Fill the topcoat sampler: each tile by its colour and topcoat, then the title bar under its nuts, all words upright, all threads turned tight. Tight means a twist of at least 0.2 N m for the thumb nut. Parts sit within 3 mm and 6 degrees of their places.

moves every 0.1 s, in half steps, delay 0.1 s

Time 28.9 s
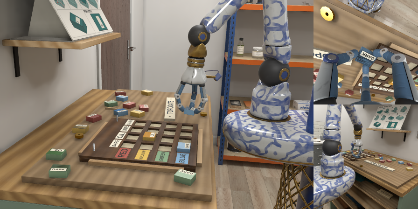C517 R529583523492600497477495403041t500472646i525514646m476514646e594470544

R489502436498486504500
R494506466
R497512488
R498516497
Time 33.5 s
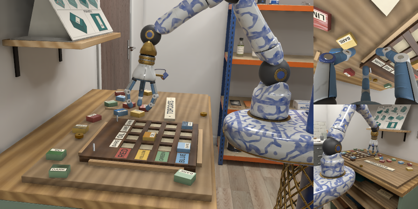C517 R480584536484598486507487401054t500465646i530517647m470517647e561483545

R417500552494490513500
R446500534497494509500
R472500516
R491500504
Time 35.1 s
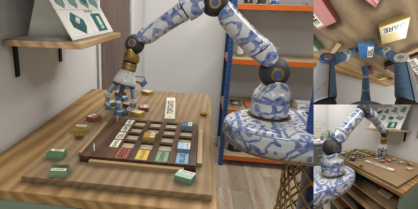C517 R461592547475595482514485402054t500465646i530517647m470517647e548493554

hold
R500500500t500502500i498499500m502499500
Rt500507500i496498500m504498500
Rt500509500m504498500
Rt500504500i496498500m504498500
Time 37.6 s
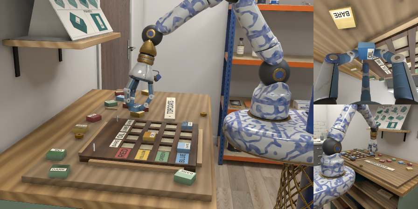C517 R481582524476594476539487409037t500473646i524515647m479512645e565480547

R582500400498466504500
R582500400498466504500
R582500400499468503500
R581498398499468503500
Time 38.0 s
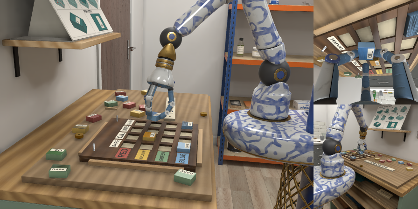C517 R499582502480593470560488421037t500473646i524515647m479512645e574476543

R579498402497468502500
R571498415497472502500
R557502431498478501500
R537508454498486501500
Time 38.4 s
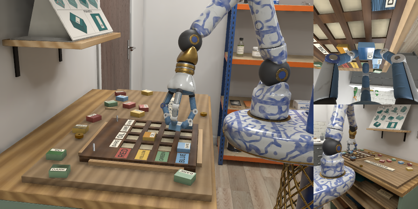C517 R516582481484593466577489437037t500473646i524515647m479512645e579474539

R516514477497492499500
R506516494
R502516499
R500510500
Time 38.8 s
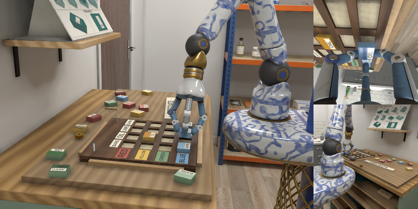C517 R521584474487592464581489443037t500473646i524515647m479512645e578475537

hold
hold
hold
R501502502501498502500
R501506504
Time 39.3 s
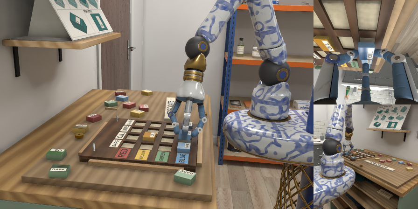C517 R522586474487592464581489443037t500473646i524515647m479512645e577475537

R501508504500498500500
R501506502
R500506500
R503504501
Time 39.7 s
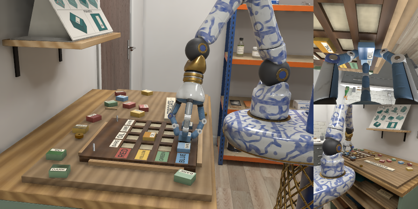C517 R522587475487592464582489444037t500473646i524515647m479512645e576476537

R504502502
R505502504502500499500
R501502502504500495500
R497504499506500491500
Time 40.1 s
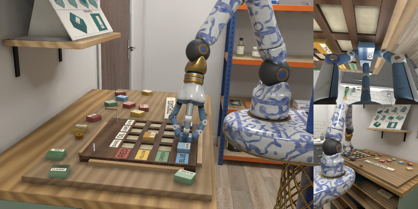C517 R522588475487592464582490444037t500473646i524515647m479512645e576476537

R496506498508500487500i498495499
R495506496508500487500
R496506498
R497504499
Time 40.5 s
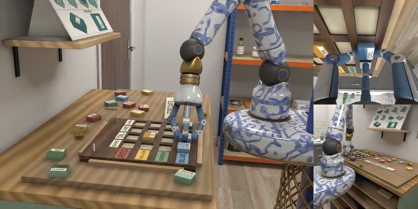C517 R522589475495595469581486443037t500473646i525515647m479512645e573478535

hold
hold
R500500500t500503499i498497499
Rt500501500i499499500
Rt500499500i501500500
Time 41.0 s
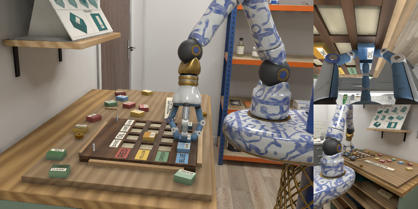C517 R521590475496595470581486443037t500473646i525515647m479512645e572478534

Rt500498500i501501500m499501500
Rt500498500i502501500m498501500
Rt500498500i503501500m497502500
Rt500495500i505502500m494503500
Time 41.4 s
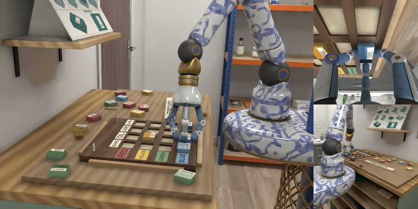C517 R521590475495595470581486443039t500471647i525515647m479512645e572478534

Rt500495500i506502500m494503501
Rt500495500i505502500m495503501
Rt500496500i504502500
hold
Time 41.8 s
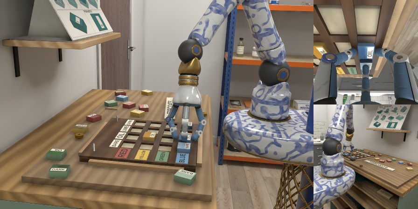C517 R521590475495595470581486443049t500467647i529517646m473515646e572478534

Rm499501500
R500500500t500499500i501500500
R500498500t500503499i496498499m504498499
Ri496497499
R500492500
R500488500t500500501i501500501m497501501
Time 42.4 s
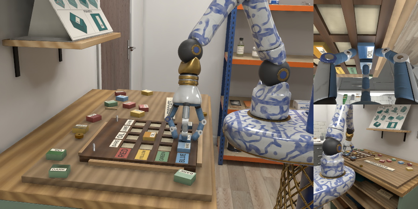C517 R521589475496595470581486443047t500467646i528516646m475515646e572478534

R498482501t500499501m496502501
R494478502502504499500
R474478508503514498500
R448482515504528499500t500498500i502501500m498501500
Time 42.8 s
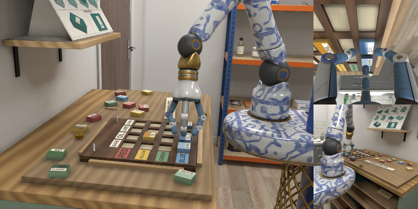C517 R520585475495595470579486441050t500467646i529516647m472516646e574477535

R416490525507544503500m498501500e486512478
R392496533509558503500
R380500536508566504500
R374502538504570507500
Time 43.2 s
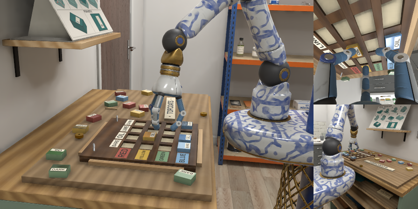C517 R501583481485597479554490416054t500465646i530517647m470517647e570480531

R372502539502570511500
R373502536502570513500
R373502536498570516500
R372500539495570518500e454556456
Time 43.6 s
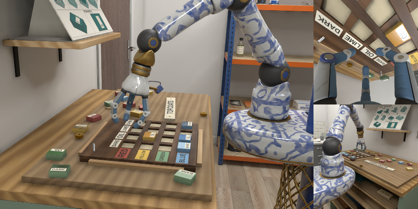C517 R473583489471595491506492400054t500465646i530517647m470517647e560488524

R372500539492568520500
R376502537491566523500
R386504535490560521500
R403502528490548521500
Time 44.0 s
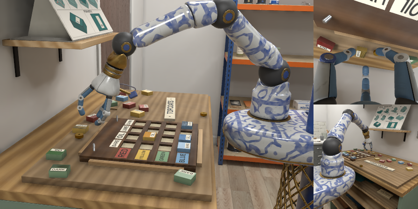C517 R446583497458591503459484410054t500465646i531517647m470517647e549502516

R437502520493532514500
R466500510497516509500
R486500504499506506500
hold
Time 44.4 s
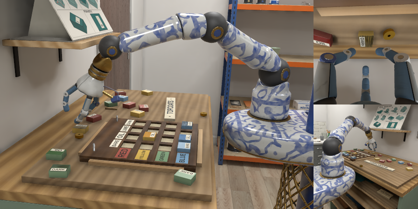C517 R434584501452587508444476421054t500465646i531517647m470517647e542513514

hold
hold
R502502499
R502506499499498498500
R503516498498496497500
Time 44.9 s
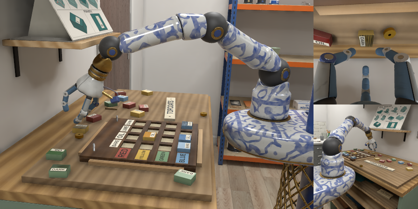C517 R434584501451587508444476421054t500465646i531517647m470517647e542513514

R504528499498496497500
R504532499
R502530499499498498500
R500522500
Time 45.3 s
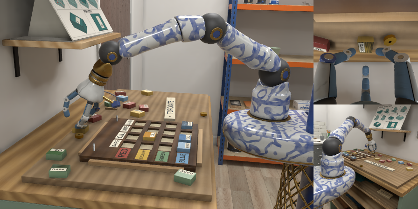C517 R435589501452588506445476420054t500465646i531517647m470517647e541514515

R501512502
R500504500
hold
hold
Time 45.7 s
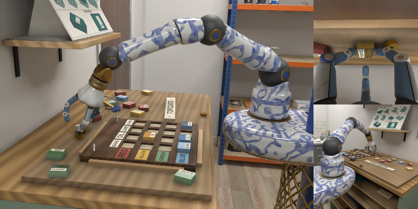C517 R435592501453588505445476420054t500465646i531517647m470517647e541515515

Rt500502500i497499500m502499500
Rt500505500i495498500m504498500
hold
Rt500505500i496497500m504498500
Rt500505500i496497500m504498500
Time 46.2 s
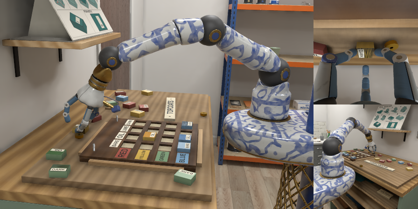C517 R434592501453588505445476420047t500469646i527516647m472516647e540515515

Rm504498500
Rt500502499i496498499m503498499
Rt500502499i496497498m503498499
Rt500504499i494496498m504498499
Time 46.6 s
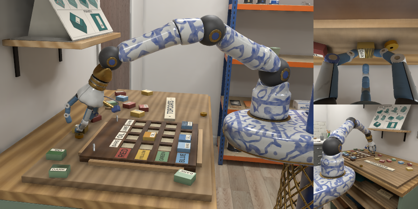C517 R434592501453588505445476420040t500472647i525515647m476514646e540515515

Ri496496498
Ri496496499
hold
hold
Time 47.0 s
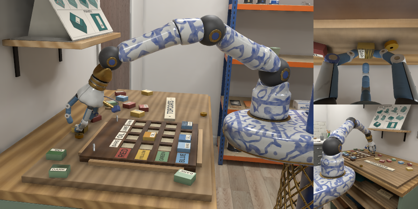C517 R434592501453588505445476420036t500472647i523515646m480512645e540515515

R501492502
R501480502
R506460501500504500500i497495499
R513444501500510500500
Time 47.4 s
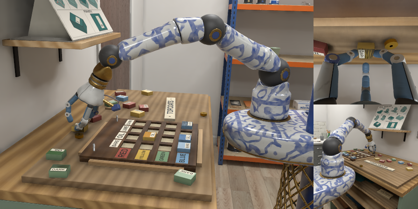C517 R435590501453588505445476420036t500472647i523515647m480512645e541514515

R532448505499524498500
R557462510499540498500
R581480514499556498500
R599492516496568498500e567468446
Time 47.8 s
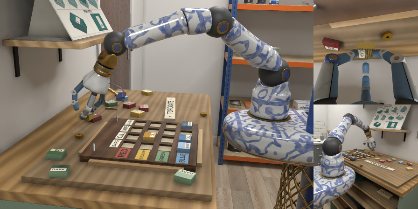C517 R441580502455588512432475431036t500472647i523515647m480512645e547507512

R606498519496574498500
R607498520497576499500
R607498520497578499500
R607498520497578499500
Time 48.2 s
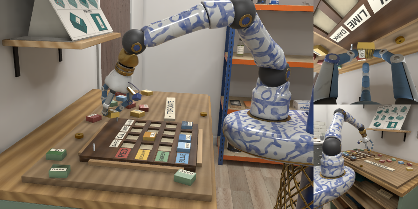C517 R464579506466589529407473474036t500472647i523515647m480512645e561501502

R607500520498578501500
R604500520498576501500i497494498
R594500519498568501500
R580504516498558501500e532496483
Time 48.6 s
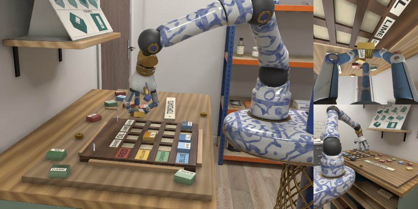C517 R487579511485590540408472529036t500472647i523514647m480512645e572497497

R553516511500540500500
R529528505502522499500
R512528504
R504520502
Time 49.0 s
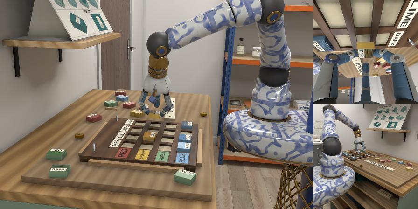C517 R499582513497591542422471555036t500472647i524514647m480512645e577497494

hold
hold
R500500500
hold
R500502500
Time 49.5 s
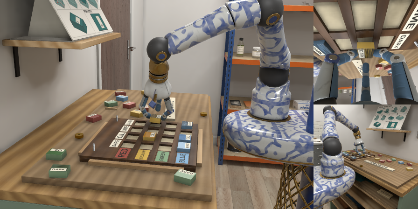C517 R500585514497591542422472556036t500472647i524514647m480512645e576498493

R498508501497500502500
R498512501494498502500
R500512500
R500508500
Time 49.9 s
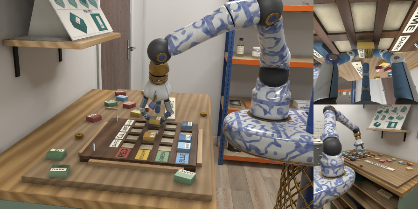C517 R499587514496592540422472556036t500472647i524514647m480512645e576498493

R503504501
R504502502
R503502501504500495500
R499502498505500489500
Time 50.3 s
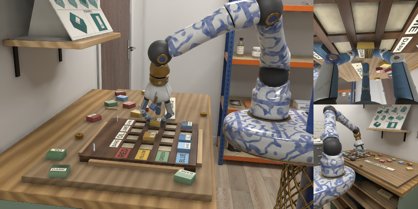C517 R500588514497591540422473556036t500472647i524514647m480512645e576498493

R496506498508500487500
R494506499507500488500
R496504498504500492500
R497502499
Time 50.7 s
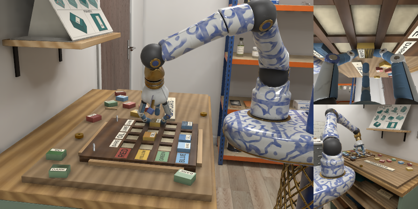C517 R499589513504589545420477555036t500472647i524514647m480512645e572502492

hold
R500502500
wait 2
R500500500t500502499i498498499
Rt500499500i500499500
Ri501500500m499501500
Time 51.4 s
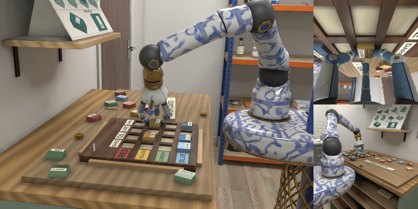C517 R499589513505589545419477554036t500472647i524514647m480512645e571503492

Rt500498500i502500500m498501500
Rt500497500i503501500m497502500
Rt500496500i503501500m497502500
Rt500494500i505502500m494503501
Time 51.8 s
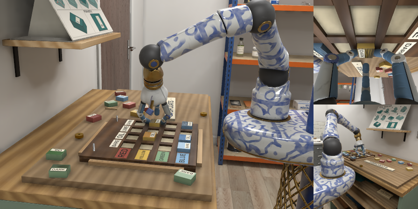C517 R499589513505589545419477554040t500471646i525515647m479513645e571503492

Rt500494500i505502500m494503501
Rt500494501i505502500
Ri505502500
Rm498501500
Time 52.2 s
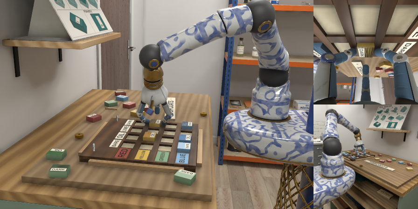C517 R499589513505589545419477554049t500467646i528517646m473516646e571503492

hold
R500500500
Rt500499500i500499500m501499500
R500496500t500503499i496498499m504497499
R500492500
R501486502
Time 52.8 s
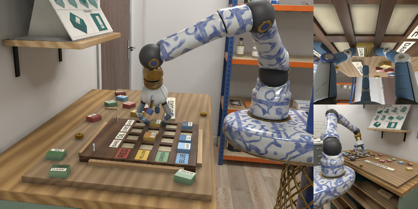C517 R499589513505589545419477554052t500466646i530517646m472516646e571503492

R501482502t500499501i501500501m497502501
R497484509498494497500t500497501i503501501m495503501
R492490524493484493500
R488494551484468487500
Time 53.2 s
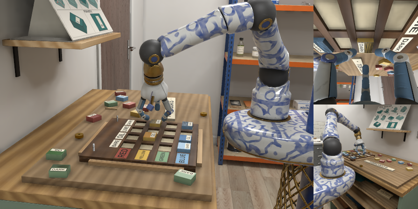C517 R499586514505589545418478553049t500467646i529516646m473516646e571501493

R482496581477446479500
R476498605470430477500
R469498616467420479500
R470498621465414483500
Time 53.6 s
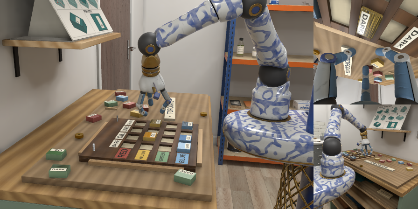C517 R495585530504595532402496522053t500465647i530517646m470517646e566492508

R471498622465412487500e464478612
R472498614468418492500
R476498598473428496500
R481498573481446500500
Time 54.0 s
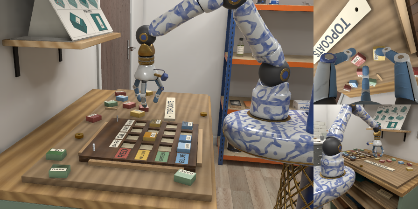C517 R488585555501600509409505460053t500465647i530517646m470517646e559487532

R490500543489470502500
R497500517496486501500
R499500506
hold
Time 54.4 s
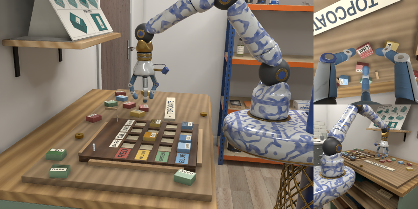C517 R486585565500600500423500436053t500465647i530517646m470517646e555487542

hold
hold
R500502500
R500508500
R500520500
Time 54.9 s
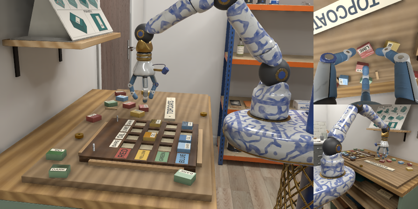C517 R485585565500600500423500436053t500465647i530517646m470517646e555487542

R501530502
R501532502500502500500
R500532500
R500524500
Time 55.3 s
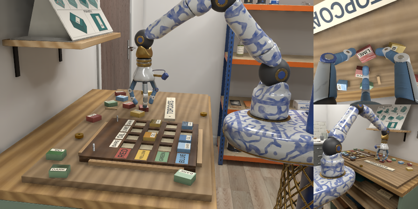C517 R485592566500600500423500437053t500465647i530517646m470517646e553489542

R500512500
hold
R500500500
Rt500503500i498499500m502499500
Rt500505500i496498500m504498500
Rt500505500
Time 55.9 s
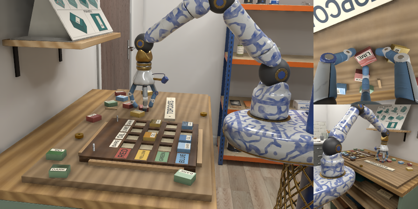C517 R485594565500600500423500437053t500466647i530517646m470517646e552490542

Rt500505500i496498500m504498500
Rt500505500i496498500m504498500
Rt500505500m504498500
Rt500501500i499500500m501500500
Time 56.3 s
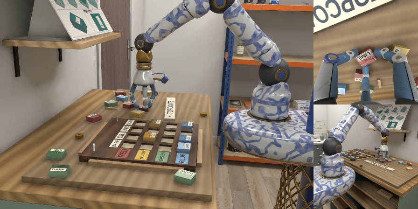C517 R485594566500600500423500437043t500472647i526515646m474515646e552490542

Rt500502499i497498499m503498499
hold
Rt500504499i496498499m504497499
hold
Rm504497499
hold
R500498500
R500492500
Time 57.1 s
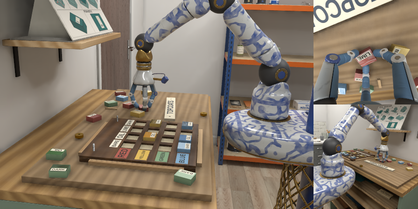C517 R485594566500600500423500437040t500473647i524514646m475515647e552490542

R500480500
R501462494
R500450486500502500500
R501458461498506501500
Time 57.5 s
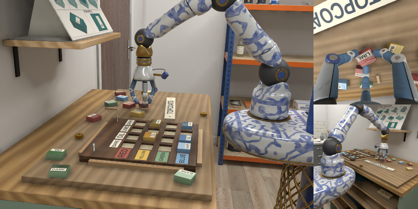C517 R485588565500600500422500437040t500473647i524514646m475515647e554489542

R497474435498508501500
R498488406498510504500e517492457
R497496387498512504500
R497500380498514504500
